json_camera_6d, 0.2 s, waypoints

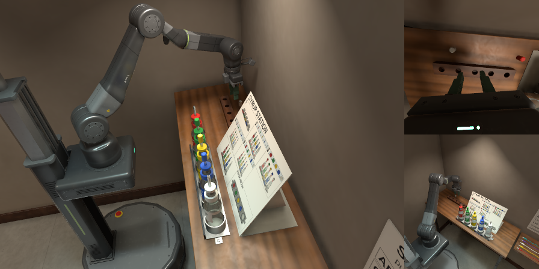R 146 -184 1387, 11 76 64, 30 59 -75, 38. Base. Camera 892, -11 -75 -65
{"arm": {"position": [0.146, -0.184, 1.387], "rotation": [0.946, -0.277, 0.167, 0.305, 0.589, -0.748], "gripper": 0.038}, "base": [0.000, 0.000, 0.000]}

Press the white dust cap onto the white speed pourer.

{"arm": {"position": [0.167, -0.192, 1.435], "rotation": [0.945, -0.283, 0.163, 0.306, 0.593, -0.745], "gripper": 0.038}, "base": [0.000, 0.000, 0.000]}
